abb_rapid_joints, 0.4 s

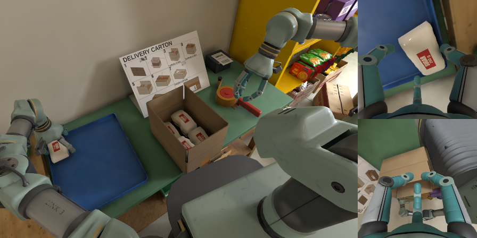R joints 138 57 -124 113 -70 87 53, 390 -221 258, -9 41 -91, -82 49 30, 20, tips 0 -18 146, 16 9 147, -15 9 147. L joints 94 45 -110 52 -106 88 80, 615 476 40, 8 4 -100, -19 98 3, 104, tips 0 60 147, 52 -30 146, -52 -30 147. Torso joints 273. Base. Camera 24 168 733, 58 -23 -78, -39 -92 -2
T_ROB_R: MoveAbsJ [138.0,56.9,-124.3,113.3,-69.6,87.3,53.3], vmax, fine, tool0;
T_ROB_R: g_MoveTo 19.5;
T_ROB_R: Set_thumb [0.0,-17.9,146.3];
T_ROB_R: Set_index [15.5,8.8,146.8];
T_ROB_R: Set_middle [-15.2,8.8,146.6];
T_ROB_L: MoveAbsJ [93.9,45.5,-109.7,51.7,-105.8,87.9,80.4], vmax, fine, tool0;
T_ROB_L: g_MoveTo 103.7;
T_ROB_L: Set_thumb [0.0,60.1,146.6];
T_ROB_L: Set_index [51.7,-30.1,146.4];
T_ROB_L: Set_middle [-51.6,-29.9,146.7];
Set_torso [273.2];
Set_base [0.0,0.0,0.0];

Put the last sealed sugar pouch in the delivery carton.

T_ROB_R: MoveAbsJ [138.0,56.9,-124.3,113.3,-69.6,87.3,53.2], vmax, fine, tool0;
T_ROB_R: Set_thumb [0.0,-18.1,146.4];
T_ROB_R: Set_index [15.2,8.5,146.7];
T_ROB_R: Set_middle [-15.4,9.0,146.8];
T_ROB_L: MoveAbsJ [92.3,44.3,-109.1,53.0,-106.1,86.2,83.7], vmax, fine, tool0;
T_ROB_L: g_MoveTo 104.3;
T_ROB_L: Set_thumb [0.0,59.6,146.5];
T_ROB_L: Set_index [52.0,-30.3,146.4];
T_ROB_L: Set_middle [-52.0,-29.6,146.6];
